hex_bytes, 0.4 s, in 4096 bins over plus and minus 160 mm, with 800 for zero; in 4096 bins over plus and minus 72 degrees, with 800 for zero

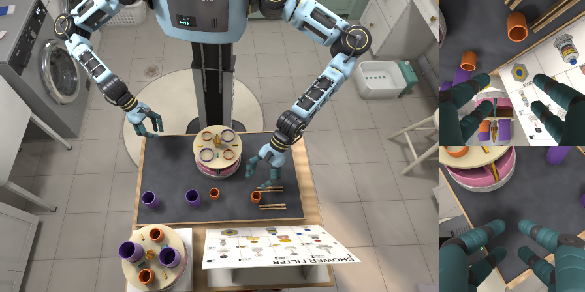R -257 867 528, 46 85 -26, -50 0 -87, 14, tips 19 -15 131, 19 15 131, -19 15 131, -19 -15 131. L 121 858 333, -39 77 -49, 73 -7 -68, 48, tips 18 32 131, 19 -32 131, -19 -31 131, -19 31 131. Base. Camera 1034, -1 88 47, 100 1 0

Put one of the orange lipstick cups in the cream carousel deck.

800800800800800800E058008008008008008008008008008008008009138639CB8097D07A791F800800800800800800800800800800800800800800800
